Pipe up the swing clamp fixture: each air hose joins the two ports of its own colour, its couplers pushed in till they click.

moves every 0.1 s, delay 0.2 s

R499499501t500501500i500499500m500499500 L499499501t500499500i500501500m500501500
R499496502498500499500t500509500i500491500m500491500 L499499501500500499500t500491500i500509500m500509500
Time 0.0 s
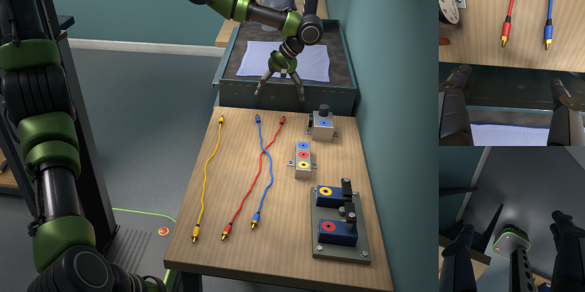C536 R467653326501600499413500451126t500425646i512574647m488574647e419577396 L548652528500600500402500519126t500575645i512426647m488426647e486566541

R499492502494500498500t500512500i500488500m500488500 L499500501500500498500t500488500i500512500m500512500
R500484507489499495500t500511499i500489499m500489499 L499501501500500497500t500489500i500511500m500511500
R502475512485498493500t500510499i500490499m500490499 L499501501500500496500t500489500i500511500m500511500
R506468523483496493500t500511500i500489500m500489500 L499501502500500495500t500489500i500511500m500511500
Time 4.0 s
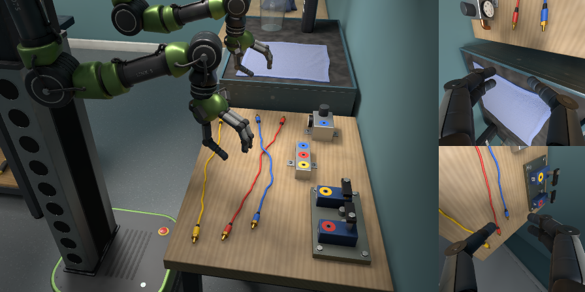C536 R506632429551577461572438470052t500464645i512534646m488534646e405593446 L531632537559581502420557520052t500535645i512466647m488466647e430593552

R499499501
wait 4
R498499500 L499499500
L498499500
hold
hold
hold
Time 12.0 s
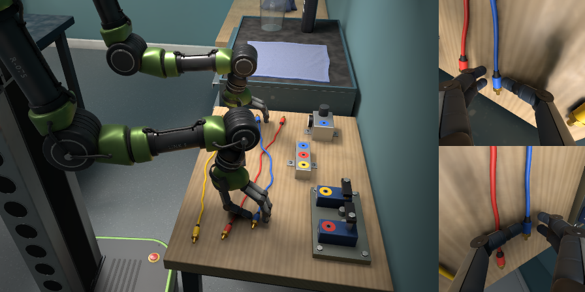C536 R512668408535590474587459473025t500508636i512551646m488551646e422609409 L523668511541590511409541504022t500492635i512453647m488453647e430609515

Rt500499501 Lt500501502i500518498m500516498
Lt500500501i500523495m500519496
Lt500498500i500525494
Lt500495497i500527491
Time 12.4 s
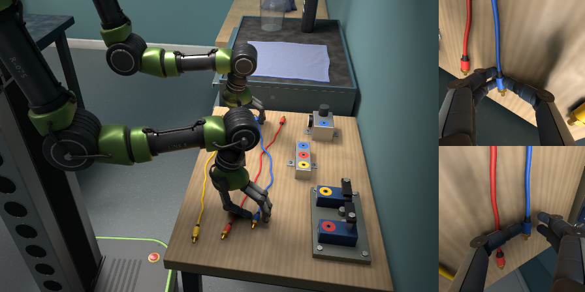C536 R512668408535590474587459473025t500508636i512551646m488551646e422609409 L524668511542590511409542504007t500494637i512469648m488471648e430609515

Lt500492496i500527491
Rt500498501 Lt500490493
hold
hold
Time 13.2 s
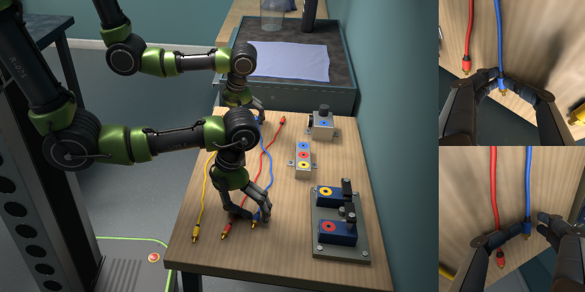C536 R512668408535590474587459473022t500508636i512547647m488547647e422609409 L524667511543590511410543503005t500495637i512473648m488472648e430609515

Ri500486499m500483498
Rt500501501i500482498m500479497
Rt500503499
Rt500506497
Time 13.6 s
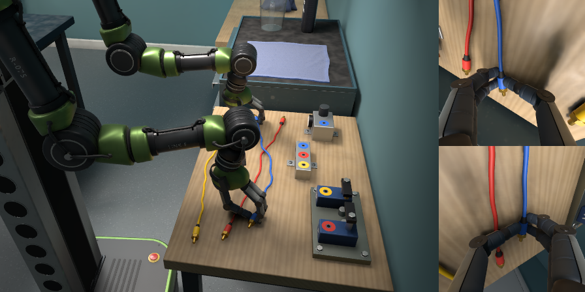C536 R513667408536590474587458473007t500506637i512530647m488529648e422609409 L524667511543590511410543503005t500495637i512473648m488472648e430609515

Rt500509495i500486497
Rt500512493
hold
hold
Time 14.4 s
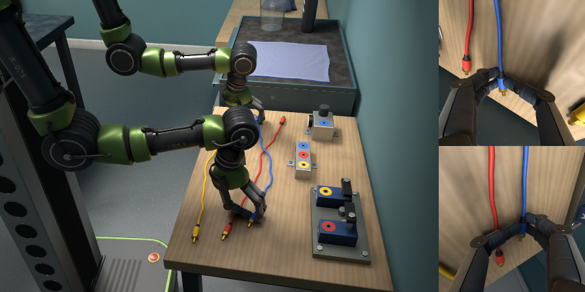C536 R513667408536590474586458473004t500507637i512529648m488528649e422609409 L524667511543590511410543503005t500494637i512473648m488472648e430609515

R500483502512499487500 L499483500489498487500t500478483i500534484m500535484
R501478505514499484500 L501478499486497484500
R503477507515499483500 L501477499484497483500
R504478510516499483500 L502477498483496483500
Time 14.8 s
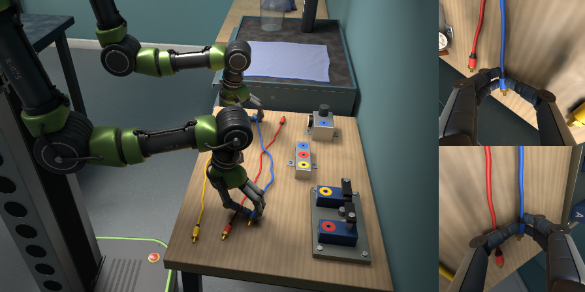C536 R513665409544588482583453470004t500504639i512525648m488525648e417610408 L524665511550586505414550498004t500496638i512476647m488475647e425610516

R506480511516499483500 L503479498483495483500
R507481513517498483500 L505479497483495483500
R508483515517498484500 L505480497483495483500
R508485517518498484500 L506480497482494484500
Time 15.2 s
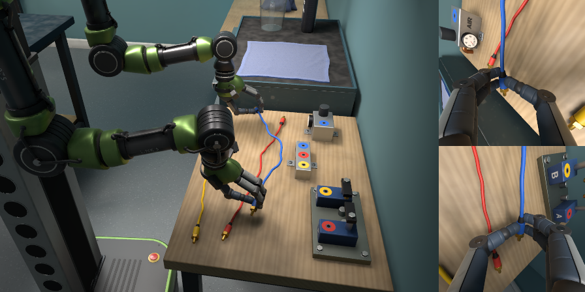C536 R515657412560580497573443462004t500505639i512525648m488526648e408611407 L525657510566575492425564484004t500496638i512476647m488475647e415611518

R509486518518499485500 L506480497482494484500
R510488519518499485500 L507480497482493485500
R511489520518499485500 L508481496482493485500
R511491521519500486500 L510481495482493485500
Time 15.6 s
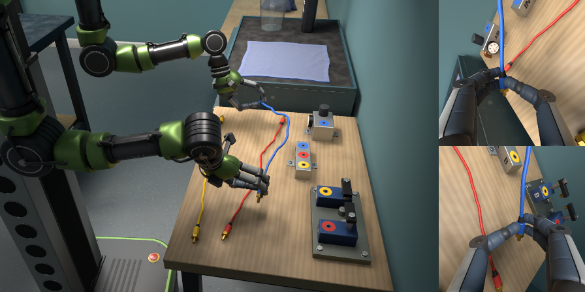C536 R518652418574566513563440451004t500505639i512525648m488526648e402611408 L528650508579559483439571465004t500496638i512476647m488475647e408611517

R511492522520500486500 L511482495481493485500
R512492523520501487500 L513482495481492486500
R512493524520502487500 L514483495481492487500
R513494525520503487500 L517483495481492488500
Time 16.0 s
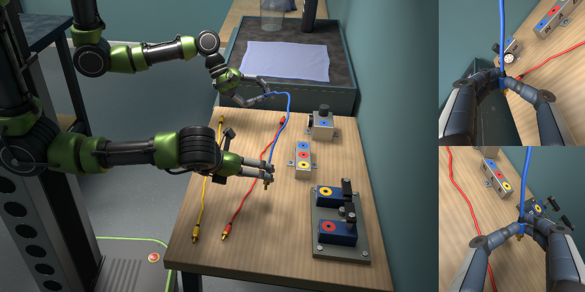C536 R523648425583549525553442439004t500505639i512525648m488526648e400611408 L531643507589541479455571446004t500496638i512476647m488475648e404611517

R513494526520504488500 L518485495480492488500
R514495527520505489500 L521486494480491489500
R515495529520506490500 L522488493480490490500
R516496531520507490500 L525489493480490491500
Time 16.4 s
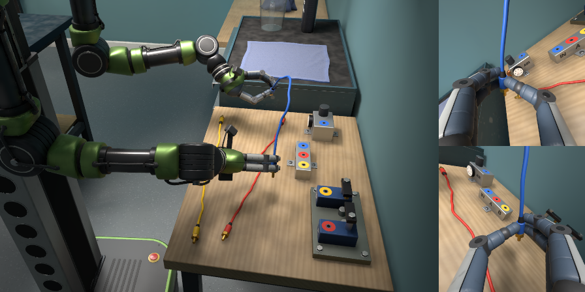C536 R528645433590530532543450425004t500505639i512525648m488526648e399611408 L537637505595524481470562427004t500496638i512476647m488475648e404611516

R518496534520508491500 L527491492479490492500
R521496538520510493500 L529493493479489493500
R524496542519511495500 L531494492479489495500
R528497547518512498500 L535495493480488496500
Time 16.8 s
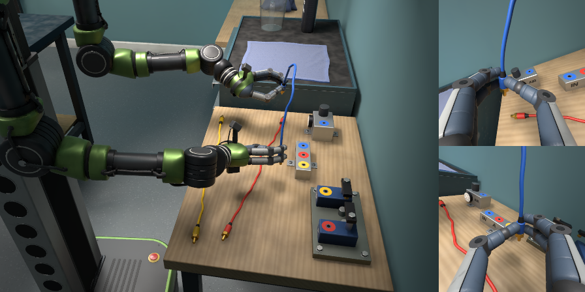C536 R534644443595512529531465412004t500505639i512525648m488526648e402611407 L546633503599510488485545412004t500496638i512476647m488475648e407611517

R532499551516513500500 L538496493480488497500
R533503548511510503500 L540500493483489499500
R532507542506506505500 L540504495487491502500
R526510530502502505500 L534509497492494503500
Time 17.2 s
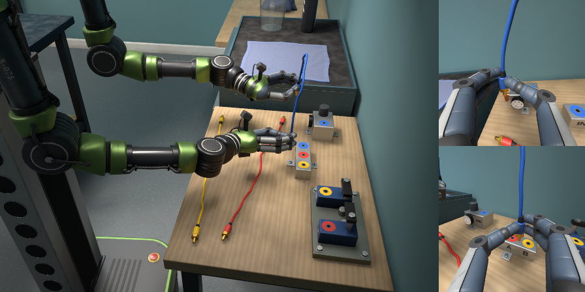C536 R543642458598502517517483403004t500505639i512525648m488526648e412610410 L557632500600503500499523403004t500496638i512476647m488475648e416611518

R521510519500500504500 L526511498496497504500
R512507510500500503500 L515508499
hold
R500500501500500501500
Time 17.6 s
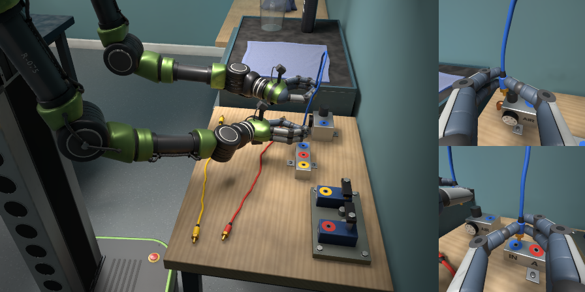C536 R554646470599506512513489401004t500505639i512525648m488526648e425608416 L570635499599506508507511401004t500496638i512476647m488475648e428609517

R499499499
hold
hold
hold
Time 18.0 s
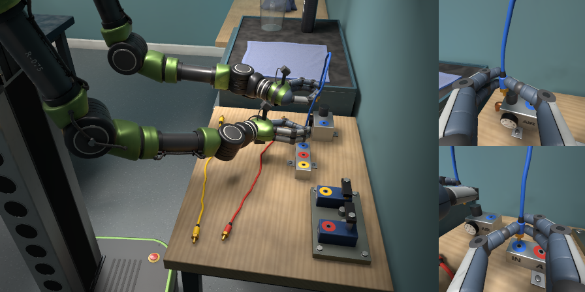C536 R555647471599508512513489401004t500505639i512525648m488526648e428607417 L571635499599508508507511401004t500496638i512476647m488475648e430609517

hold
hold
hold
R498500500499499500500
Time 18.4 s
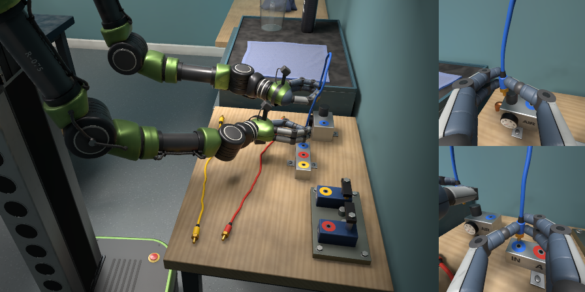C536 R555647470599508512513489401004t500505639i512525648m488526648e428607417 L571636499599508508507511401004t500496638i512476647m488475648e431609517

R498501500
R498503500
R499504499
R499505499
R499506499
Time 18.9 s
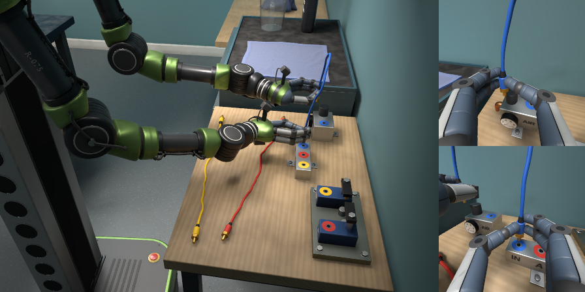C536 R555648471599508513514488402004t500505639i512525648m488526648e428607417 L571636499599508508507511401004t500496638i512476647m488475648e431609517

R499507500
R499507500
R499506500
R498507500
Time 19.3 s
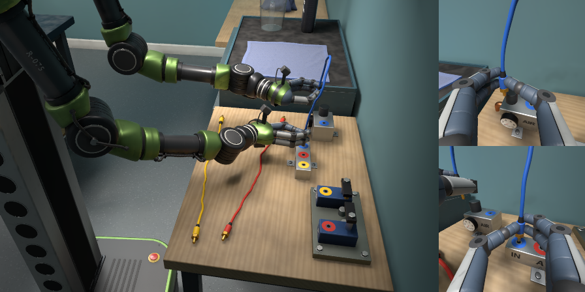C536 R555650470599508513514488402004t500505639i512525648m488526648e429607417 L571636499599508508507511401004t500496638i512476647m488475648e431609517

R499506500
R498507500
R498508499
R498510499
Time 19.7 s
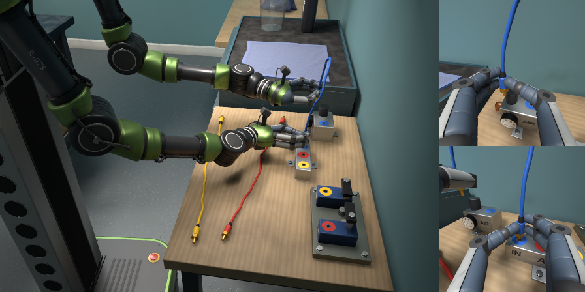C536 R555652471599508513514488402003t500505638i512525648m488526648e430606418 L571635499599508508507511401004t500496638i512476647m488475648e431609517

R499511499
R498511499
R498513499
R498515499
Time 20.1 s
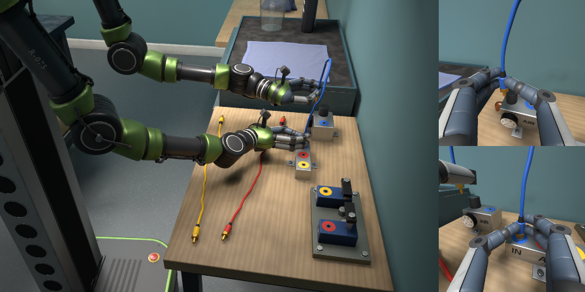C536 R555653471599507513514488402003t500505638i512525648m488526648e432606418 L571635499599508508507511401004t500496638i512476647m488475648e431609517

R498516499
R498515499
R498517499
R498519499
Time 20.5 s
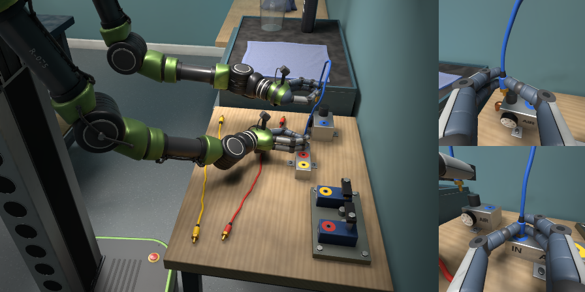C536 R555654471599506513513487402003t500505638i512526648m488526648e433605419 L571635499599508508507511401004t500496638i512476647m488475648e431609516

R498522499
R498524499
R502502500500500501500
R502501500500500501500
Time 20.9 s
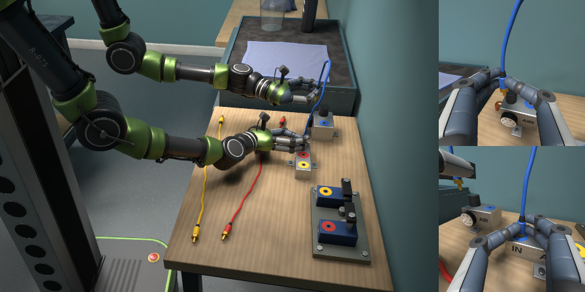C536 R555654471599505513513487402003t500506637i512526648m488526648e435605420 L570635499599507508507511401004t500496638i512476647m488475648e431609516

hold
hold
Rt500520485
hold
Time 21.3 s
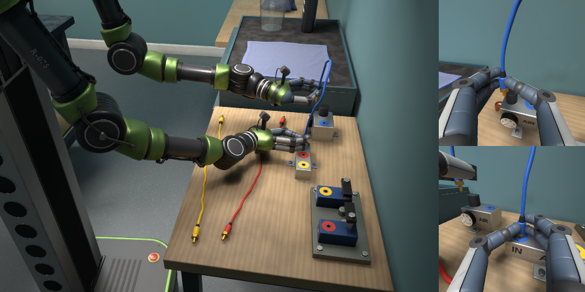C536 R556654471599505512513486402003t500506637i512526648m488526648e433605419 L571636499599508508507511401004t500496638i512476647m488475648e431609516

hold
R500500500
R499498500
hold
hold
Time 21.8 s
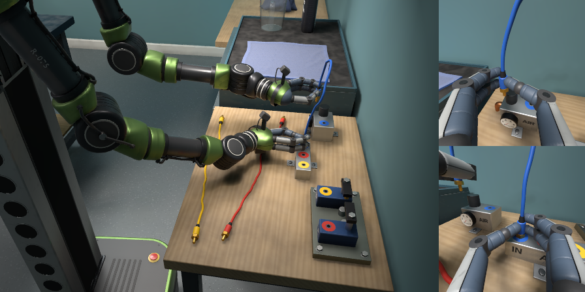C536 R556654471599505512513487402003t500506637i512526648m488526648e433605419 L571635499599508508507511401004t500496638i512476647m488475648e431609516

hold
Rt500508496i500483495m500480494
Rt500479511i500518500m500518500
Rt500466513i500522499m500522499
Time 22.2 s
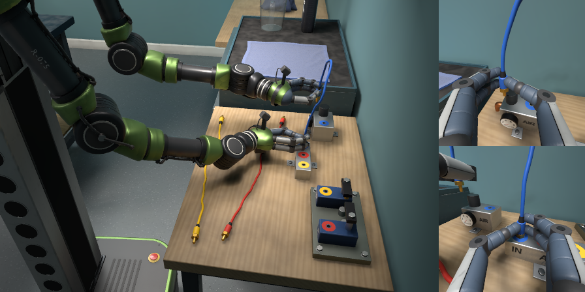C536 R555654471599506512513487402003t500506637i512526648m488526648e432606419 L571635499599508508507511401004t500496638i512476647m488475648e431609517

Rt500458512i500522499m500522499
Rt500491503i500508499m500508499
Rt500513496i500496499m500496499
Rt500522494i500492499m500492499
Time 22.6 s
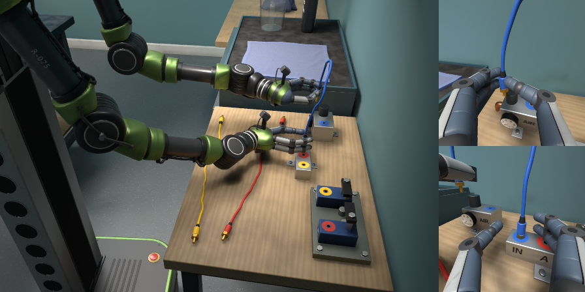C536 R556654471599505513513487402058t500471651i512546647m488546648e433606419 L571636499599508508507511401004t500496638i512476647m488475648e431609517

Rt500515495i500493500m500493499
hold
Rm500498500
Rt500502499
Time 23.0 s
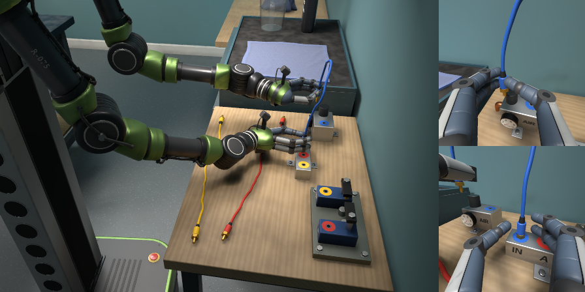C536 R556654471599505513513487402030t500492645i512539647m488539647e433606419 L571635499599508508507511401004t500496638i512476647m488475648e431609517

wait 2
R489497497500499499500 L499501493
R478495494501499499500 L499503486500501499500
R465492488501498499500 L500507476500501498500
R458490481 L501509469500500497500
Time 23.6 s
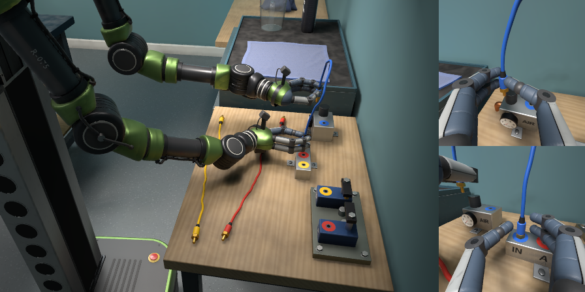C536 R554654471599505513514487402027t500494644i512538647m488538647e432606419 L572636498599508508507511401004t500496638i512476647m488475648e431609516

R458489474500499500500 L504511468
R463490471 L506512471
R472491473500501500500 L508513479501500501500
R480493477500502500500 L508511487501500502500
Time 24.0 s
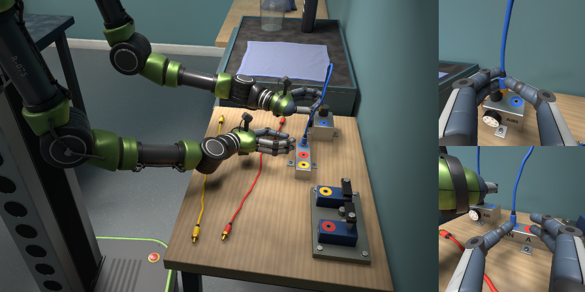C536 R541651465599505515515487402027t500494644i512538647m488538647e417610413 L572639489600505508507510401004t500496638i512476647m488475648e433608515

R489495486 L506508494
hold
R498499498
hold
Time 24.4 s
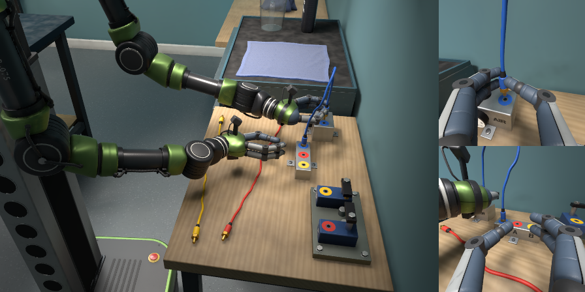C536 R535649458599506513514488402027t500494644i512538647m488538647e406611408 L575643484599507508507511401004t500496638i512476647m488475648e438607512

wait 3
L499499501
L500500501
L500502501
L499504500
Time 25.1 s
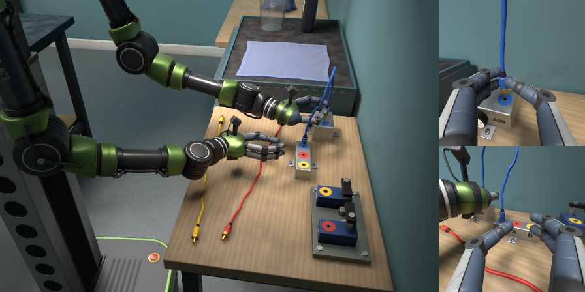C536 R535649457599505513513487402027t500494644i512538647m488538647e406611408 L575643484599507508507511401004t500496638i512476647m488475648e439607512

L499505500
L499506500
L499506500
L499506500
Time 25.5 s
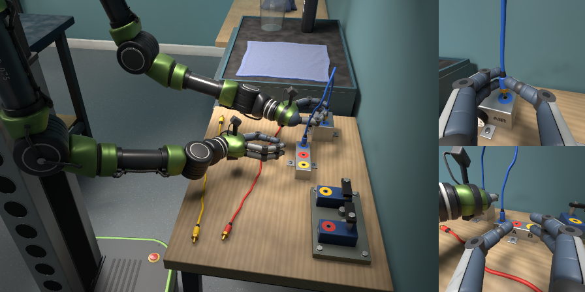C536 R535649457599505513513487402027t500494644i512538647m488538647e406611408 L575644485599507508507511401004t500496638i512476647m488475648e439607512

L499506500
L499506500
L498507500
L498508500
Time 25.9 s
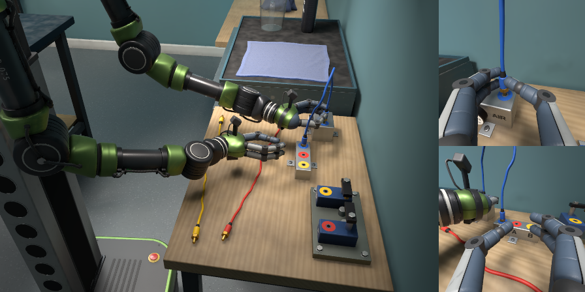C536 R535649457599505513513487402027t500494644i512538647m488538647e406611408 L575646485599507508507511401004t500496638i512475647m488475647e440606512

L498510500
L498512501
L499511501
L498513501
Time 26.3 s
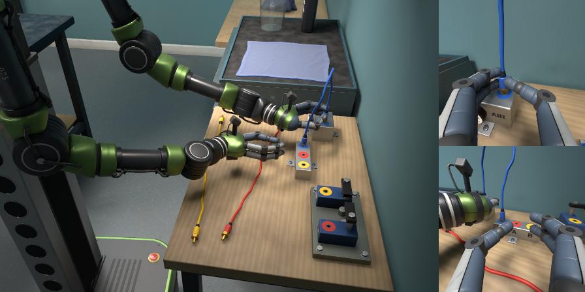C536 R535649457599505513513487402027t500494644i512538647m488538647e406611408 L575648484600506508507512401004t500496637i512475647m488475648e442606512

L498515501
L498516501
L497518502
L498517501
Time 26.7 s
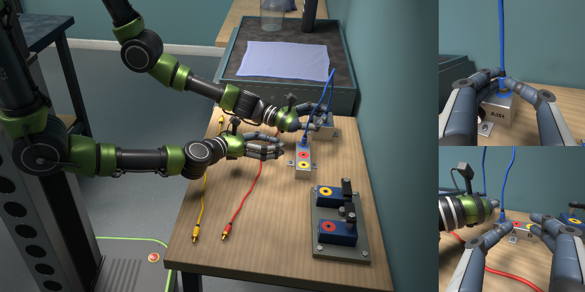C536 R535648457599505513513487402027t500494644i512538647m488538647e406611408 L576648484600505508507512401003t500495637i512475647m488475648e443605512

L497519501
L497521502
L498523502
L497525502
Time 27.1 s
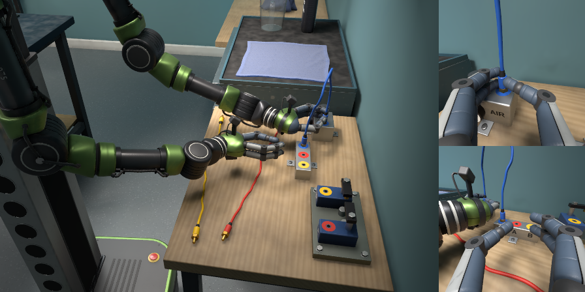C536 R534648457599505513513487402027t500494644i512538647m488538647e406611408 L575650484600504508507512401003t500495636i512475647m488474647e445605511

L503502500500500501500t500481486m500535484
L503502500
hold
hold
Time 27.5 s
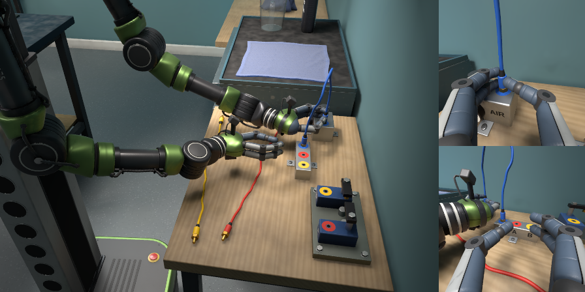C536 R534648457599505513513487402027t500494644i512538647m488538647e406611408 L576650484600503508508513401003t500495636i512474647m488474647e446604511

hold
hold
L500501500
L499499500
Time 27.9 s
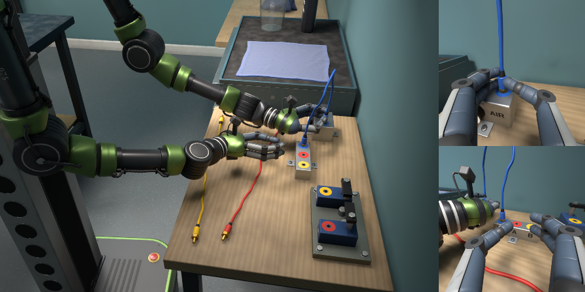C536 R535649457599505513513487402027t500494644i512538647m488538647e406611408 L576649484600504508508513401003t500495636i512474647m488474647e444605511

hold
hold
hold
L500499500
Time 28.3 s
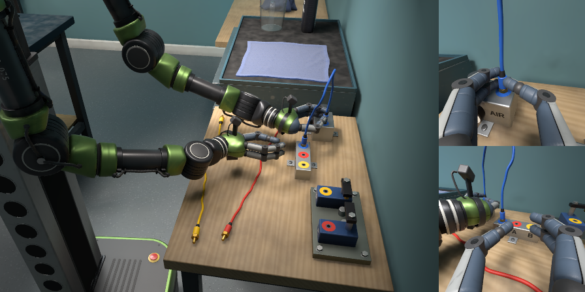C536 R535649457599505513513487402027t500494644i512538647m488538647e406611408 L576649484600504508508513401003t500495636i512475647m488474647e443605511

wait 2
L500499500500500499500t500517509i500489500m500489500
Lt500536514i500483499m500483499
Lt500541513i500480498m500480498
Lt500525506i500490499m500491499
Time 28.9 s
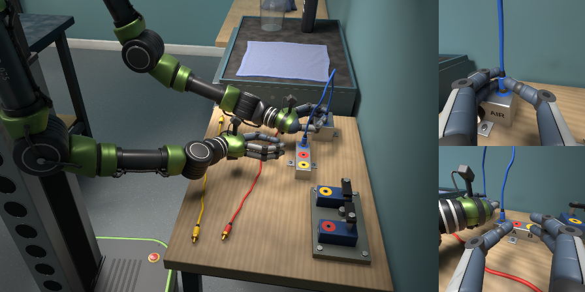C536 R535649457599505513513487402027t500494644i512538647m488538647e406611408 L576649484600504508507513401005t500496637i512474647m488473648e443605512

Lt500494499i500503500m500504500
Lt500481497i500509501m500509501
Lt500481496i500509501m500508501
Lt500488497i500505500
